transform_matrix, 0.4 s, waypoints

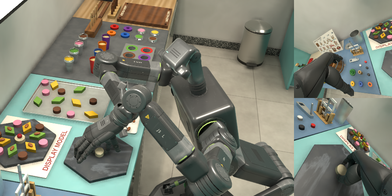R 498 21 35, 0 0 -100, 98 -18 0, 19, tips 15 22 125, 15 69 126, 6 44 68, -10 41 61, -22 40 55. L 546 288 300, 0 0 -100, -100 0 0, 96, tips 15 12 123, 21 -106 124, 4 -106 125, -13 -107 122, -28 -104 102. Base. Camera 687 1130 1139, -25 -76 -60, -96 26 7
right matrix: 0.181 0.984 -0.004 0.498 0.984 -0.181 0.001 0.021 0.000 -0.004 -1.000 0.035; gripper: 0.019; thumb: 0.015 0.022 0.125; index: 0.015 0.069 0.126; middle: 0.006 0.044 0.068; ring: -0.010 0.041 0.061; little: -0.022 0.040 0.055
left matrix: 0.000 -1.000 -0.003 0.546 -1.000 0.000 -0.001 0.288 0.001 0.003 -1.000 0.300; gripper: 0.096; thumb: 0.015 0.012 0.123; index: 0.021 -0.106 0.124; middle: 0.004 -0.106 0.125; ring: -0.013 -0.107 0.122; little: -0.028 -0.104 0.102
base: 0.000 0.000 0.000

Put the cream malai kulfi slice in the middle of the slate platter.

right matrix: 0.180 0.984 -0.002 0.498 0.984 -0.180 0.004 0.021 0.004 -0.003 -1.000 0.034; gripper: 0.004; thumb: 0.015 0.027 0.124; index: 0.015 0.064 0.125; middle: 0.006 0.044 0.069; little: -0.021 0.040 0.055
left matrix: 0.000 -1.000 -0.001 0.546 -1.000 0.000 -0.001 0.288 0.001 0.001 -1.000 0.300
